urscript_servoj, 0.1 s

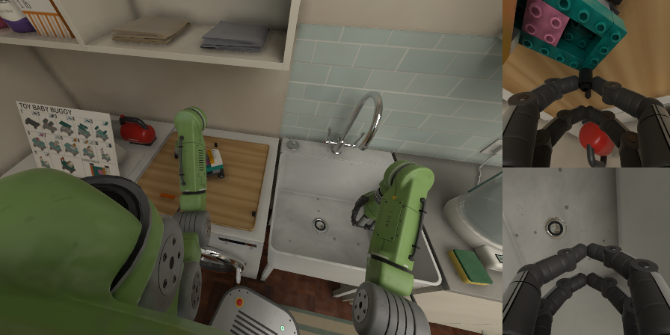R joints 0 -12 79 46 120 149 -68, 511 -180 67, 0 0 -100, -99 -13 0, 0, tips 18 -5 146, 18 8 146, -18 7 146, -18 -6 146. L joints 29 -3 54 79 108 138 74, 469 517 117, 13 43 -89, -96 26 -2, 9, tips 18 11 146, 18 -14 146, -18 -5 145, -18 5 145. Torso joints 689. Base. Camera 103 56 683, 57 26 -77, 43 -90 1
servoj([0.0006, -0.2074, 1.3732, 0.8090, 2.0952, 2.5986, -1.1911]) # right
rq_move(255) # right
set_thumb([0.018, -0.005, 0.146]) # right
set_index([0.018, 0.008, 0.146]) # right
set_middle([-0.018, 0.007, 0.146]) # right
set_ring([-0.018, -0.006, 0.146]) # right
servoj([0.5006, -0.0567, 0.9454, 1.3725, 1.8777, 2.4072, 1.2918]) # left
rq_move(238) # left
set_thumb([0.018, 0.011, 0.146]) # left
set_index([0.018, -0.014, 0.146]) # left
set_middle([-0.018, -0.005, 0.145]) # left
set_ring([-0.018, 0.005, 0.145]) # left
set_torso([0.689])
set_base([0.000, 0.000, 0.0000])

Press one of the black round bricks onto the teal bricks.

servoj([0.0002, -0.2067, 1.3723, 0.8090, 2.0953, 2.5983, -1.1904]) # right
set_thumb([0.018, -0.003, 0.145]) # right
set_index([0.018, 0.004, 0.145]) # right
set_middle([-0.018, 0.003, 0.144]) # right
set_ring([-0.018, -0.003, 0.144]) # right
servoj([0.5014, -0.0561, 0.9287, 1.3785, 1.8894, 2.3918, 1.3050]) # left
rq_move(255) # left
set_thumb([0.018, -0.016, 0.129]) # left
set_index([0.018, 0.027, 0.119]) # left
set_middle([-0.018, 0.032, 0.117]) # left
set_ring([-0.018, -0.031, 0.118]) # left
